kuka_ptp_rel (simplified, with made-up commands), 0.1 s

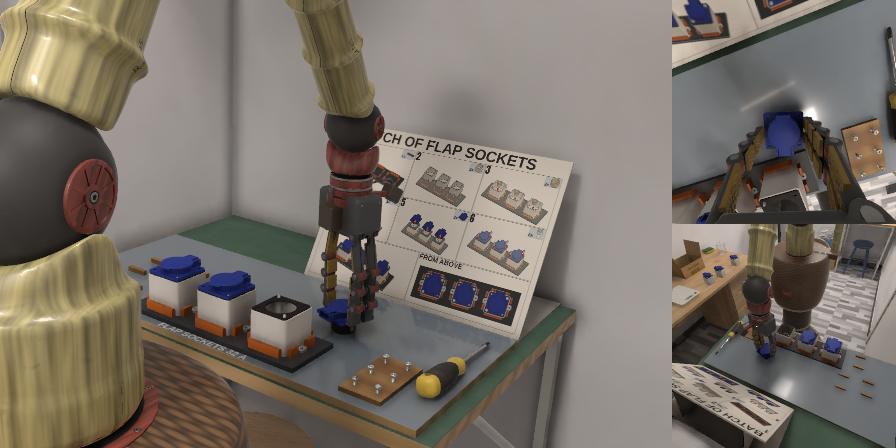R joints -10 31 33 80 0 37 -153, 642 109 59, 0 0 -100, -29 -96 0, 62. Torso joints 279. Camera -309 -507 559, 79 53 -31, 57 -82 5

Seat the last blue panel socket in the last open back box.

PTP_REL {A1 0.00, A2 -0.37, A3 -0.11, A4 0.17, A5 -0.01, A6 0.31, A7 3.01}
GRIP(52.2)
